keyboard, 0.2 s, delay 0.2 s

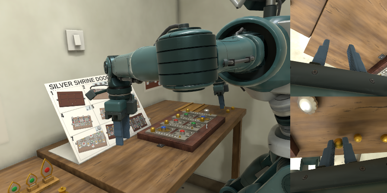R 406 310 1126, 15 99 -7, 45 0 89, 19. L -77 245 591, 0 100 0, 29 0 96, 40. Base. Camera 359, -1 21 98, 100 5 0

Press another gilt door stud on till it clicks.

R> a28 r6 s31 x19
